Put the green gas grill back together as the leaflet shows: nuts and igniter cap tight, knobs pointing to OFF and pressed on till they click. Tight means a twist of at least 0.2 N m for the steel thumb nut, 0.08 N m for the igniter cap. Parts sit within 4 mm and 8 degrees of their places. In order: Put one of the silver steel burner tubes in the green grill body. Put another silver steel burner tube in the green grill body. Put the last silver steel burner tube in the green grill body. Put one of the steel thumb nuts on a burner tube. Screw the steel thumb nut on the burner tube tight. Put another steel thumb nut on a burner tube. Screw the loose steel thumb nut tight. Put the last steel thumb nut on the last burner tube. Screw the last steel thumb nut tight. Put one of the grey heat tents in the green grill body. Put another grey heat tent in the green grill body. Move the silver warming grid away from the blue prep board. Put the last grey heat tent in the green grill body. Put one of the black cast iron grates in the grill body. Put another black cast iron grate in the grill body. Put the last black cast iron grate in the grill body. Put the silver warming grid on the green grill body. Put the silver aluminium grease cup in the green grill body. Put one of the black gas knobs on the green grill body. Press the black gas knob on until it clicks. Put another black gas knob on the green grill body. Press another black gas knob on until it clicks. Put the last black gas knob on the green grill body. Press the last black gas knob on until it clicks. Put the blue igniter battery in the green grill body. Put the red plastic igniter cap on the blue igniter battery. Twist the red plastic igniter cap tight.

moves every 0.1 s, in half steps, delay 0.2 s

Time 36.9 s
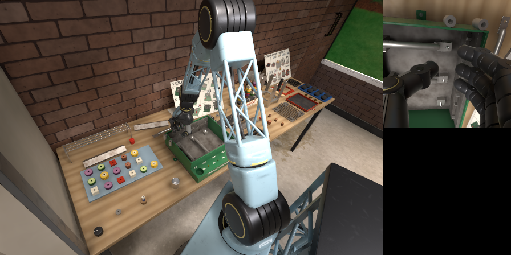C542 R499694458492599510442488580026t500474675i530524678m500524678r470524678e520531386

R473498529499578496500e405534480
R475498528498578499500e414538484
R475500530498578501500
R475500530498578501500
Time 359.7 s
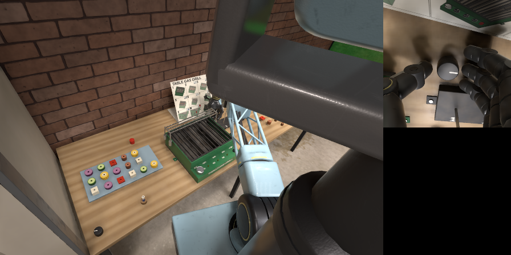C542 R557729534501600501573498568044t500465675i530532678m500533678r470532678e555608429

Rt500499500i500499500m500501500r500499500
Rt500507498i500496499m500496499r500496499
Rt500516494i500492497m500491497r500493497
R500496500t500522492i500489497m500487497r500490497
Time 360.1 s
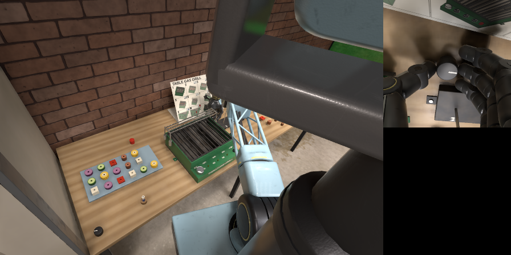C542 R557729534501600501573498568034t500470676i530526678m500528678r470526678e555608429

R500472500t500518493m500486496
R500442500t500516495i500494499m500480495r500494499
R499410498t500512496m500477493
R501392498t500510498m500481495r500498500
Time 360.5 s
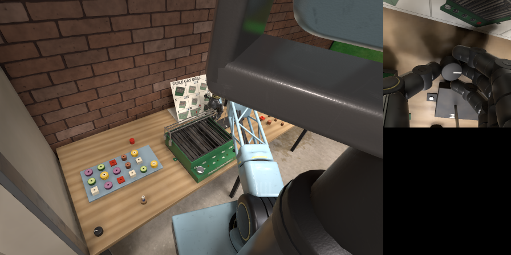C542 R557725534501600501573498568029t500479673i530515675m500532679r470516675e555607429

R503376497t500507499i500501501m500483496r500501501
R506372492498496501500t500504499i500503501m500484496r500503501
R518376476498484501500t500502499i500504501m500486496r500504501
R534390459500472500500t500499500i500505502m500488497r500505502
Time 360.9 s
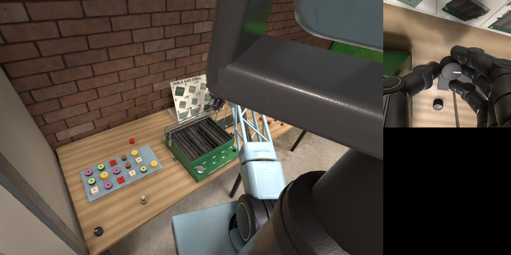C542 R557701534501600502573498568030t500478675i530514675m500532680r470515675e555591426

R555420438499456498500i500505502m500490498r500505502
R568452420499444498500t500502500i500503501m500488497r500502501
R577484409500438500500t500505499i500501500
R583506401500434500500i500499500
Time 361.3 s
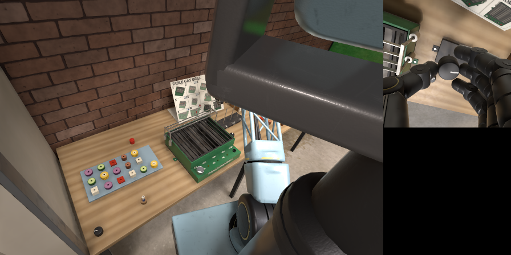C542 R566681523502600503553497585031t500474676i530519677m500528679r470520677e559568417

R585522398499430498500t500507498r500499500
R583528401500430500500
R583532401498432501500
R584538402498434501500t500506499m500492498
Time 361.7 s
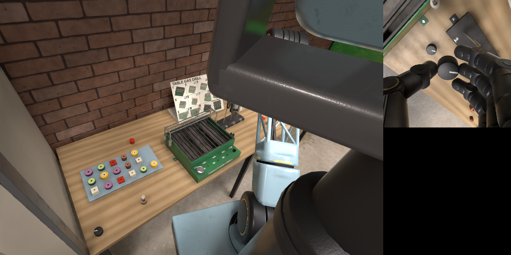C542 R583683502501600505505495600031t500473676i530519677m500528679r470520677e573550405

R574558412500438500500t500505499i500501500r500501500e589494468
R566576420500444500500
R554598436499456502500t500504499
R539610455499470502500i500501500m500493498r500501500
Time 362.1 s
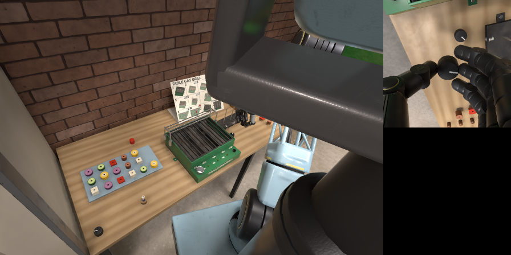C542 R600693482499600505458495591031t500473676i530519677m500528679r470520677e591544395

R521612473500482500500
R509600487t500504499
R503578495500498500500m500492498
R501558498m500491498
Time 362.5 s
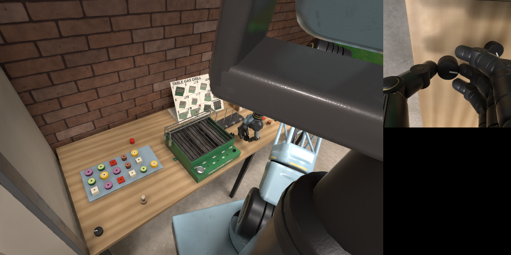C542 R607716474497600504441495580031t500473676i530520677m500528679r470521677e604554399

R501532498
R498510499
R498500501m500493498
hold
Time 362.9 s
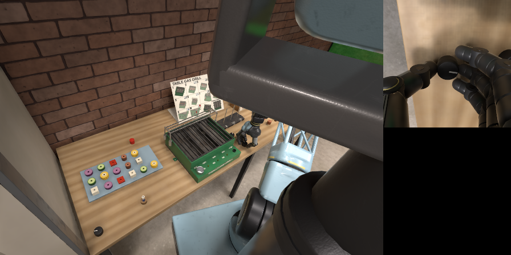C542 R608727473496600504440495580031t500473676i530520677m500527679r470521677e606563404

hold
R500502500502498499500
R500508500
R502512499
R500512500
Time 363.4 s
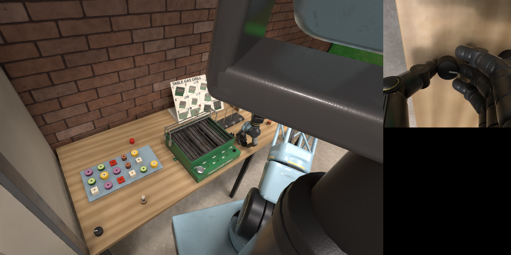C542 R608727473497600505440494580031t500473676i530520677m500527679r470521677e606563404

R500500500t500505499m500491498
hold
hold
hold
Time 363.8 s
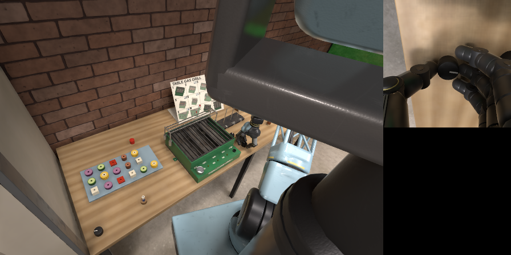C542 R608728473497600505440494580031t500473676i530520677m500528679r470521677e606564405

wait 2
Rt500504499m500494498
Rt500501500m500498500
Rt500499500m500501500
Ri500501500r500501500
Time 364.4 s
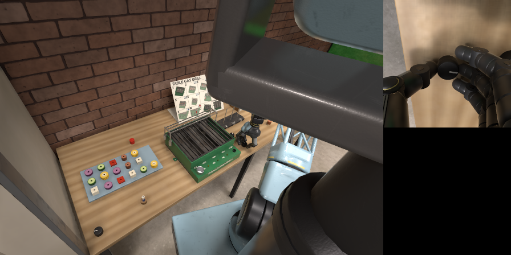C542 R608728473497600505440494580031t500473676i530520677m500528679r470521677e606564404

Rt500498500i500502500r500502500
Rt500498500i500502500m500501500r500502500
Rt500495500i500504500m500503500r500504500
Rt500492500i500509500m500506499r500508500
Rt500488500i500512501m500508499r500512501
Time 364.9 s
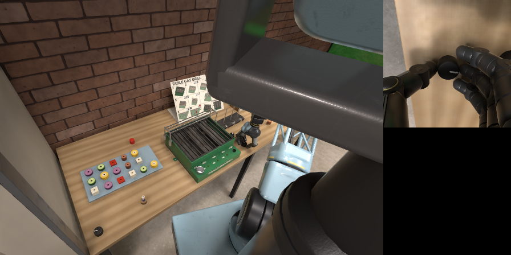C542 R608728473497600505440494580034t500472676i530522677m500530679r470522677e606564404

Rt500486499i500512500m500507499r500512500
Rt500487499i500508500m500504499r500508500
Rm500501500r500504500
R500498500500498500500m500499500
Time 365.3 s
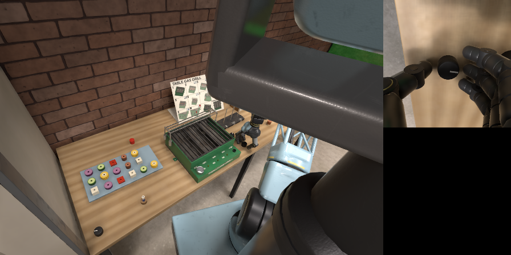C542 R608728473497600505440494580052t500462676i530533678m500537678r470533678e606564404

R501488502499486498500t500502500
R501480502499472498500t500505500
R500484500500458500500t500506500
R500492500498446501500
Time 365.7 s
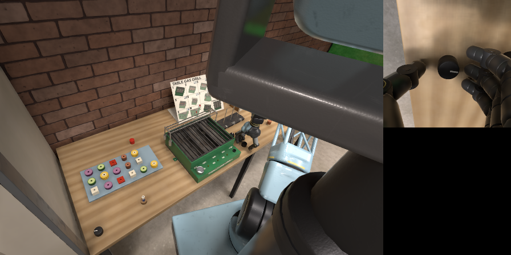C542 R608727473497600505436495577061t500454675i530537678m500538678r470537678e606563404

R501498502498436499500
R501498504499430498500
R501498502499428498500
R501500502499428498500
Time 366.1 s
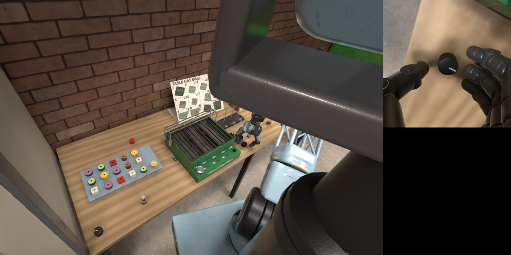C542 R608725473496600502412496547055t500459675i530537678m500538678r470537678e612564402

R499502502499428498500
R498502501499430498500
R501502502500432500500
R501504502500436500500
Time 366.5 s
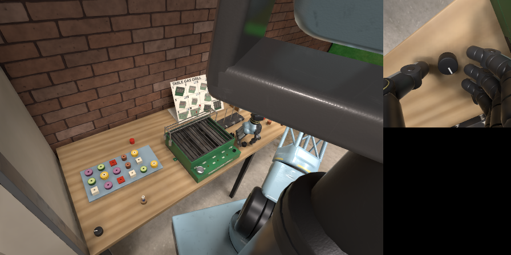C542 R608725474497600500400497494055t500459675i530537678m500538678r470537678e618567400

R500506500499446498500
R500508500499456498500
R498512501502472499500
R500516500502484499500
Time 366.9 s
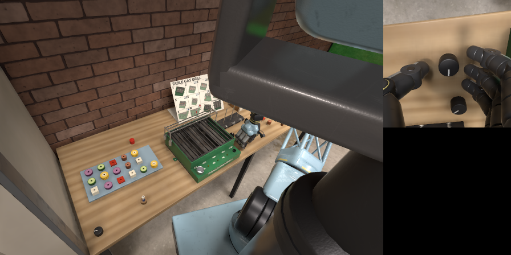C542 R608726474499600499414498449055t500459675i530537678m500538678r470537678e624571399

R500512500
hold
hold
R500498500500498500500t500500501
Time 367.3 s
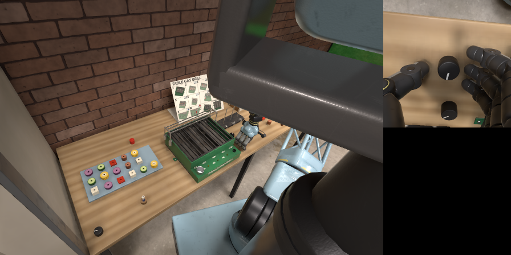C542 R608729474499600499423499436055t500459675i530537678m500538678r470537678e625573399

R498500499500490500500t500503500i500497500m500496500r500497500
R498500499500482500500t500504500i500496500
R499500498500486500500t500502500i500499500m500499500r500499500
Rt500510498i500496499m500496499r500495499
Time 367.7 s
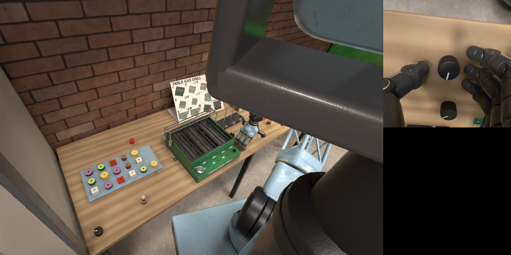C542 R608729474499600499425499434054t500460676i530537678m500537678r470537678e625573399

Rt500502500i500499500m500499500r500499500
Rt500505499i500497500m500496500r500497500
Rt500499501i500500501m500499501r500500501
Rt500503501i500497500m500496500r500496500
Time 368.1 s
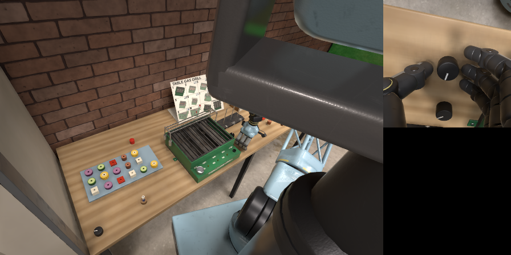C542 R608729474499600499429499430043t500466675i530533677m500533678r470533677e626574399

Rt500506501i500494500m500495500r500493500
Rt500504500i500495500m500495500r500495500
Rt500505500i500496500m500495500r500496500
Rt500505500i500496500m500499500r500496500
Rt500499500i500496500r500496500
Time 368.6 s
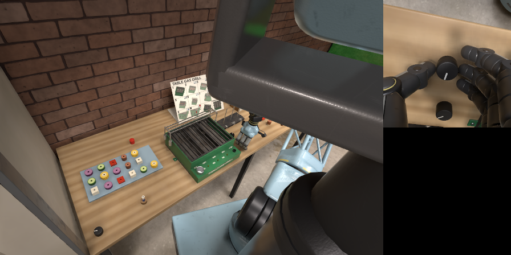C542 R608729474499600499429499430035t500470676i530528678m500528678r470527678e626574399

Rt500507497i500497499m500495498r500497499
Rt500515494i500494498m500489497r500494498
Rt500522492i500492497m500486496r500491497
R500494500t500519493m500485496
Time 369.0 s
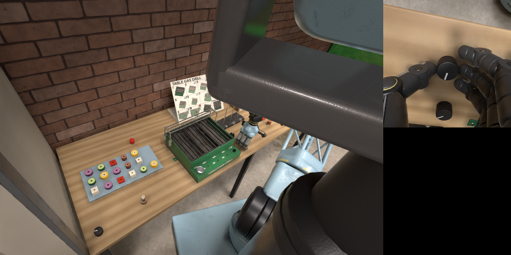C542 R608729474499600499429499430033t500472676i530524678m500528678r470523678e626574399

R500474500t500517494i500494498m500481494r500494498
R500450500t500513496i500497500m500477494
R497424497t500510497m500481495r500499500
R491406492t500508498i500501501m500482495r500502501e503444460
